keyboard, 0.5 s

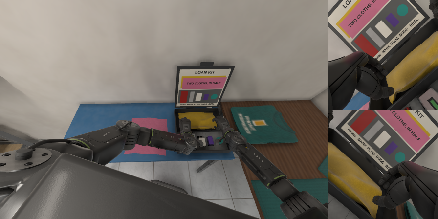R 319 683 376, -6 88 48, -11 -48 87, 25, tips 13 19 105, 18 57 105, 3 57 105, -10 57 102, -23 59 92. L 135 685 368, 3 88 47, -7 48 -88, 26, tips 12 -18 105, 18 -56 105, 3 -57 105, -11 -57 103, -23 -58 92. Base. Head 16 54. Camera 747, 0 81 58, 100 0 0

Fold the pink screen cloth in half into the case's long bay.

R> r38 s2 x2 thumb 0 1 0 L> a1 r38 s1 x4 thumb 0 -2 0
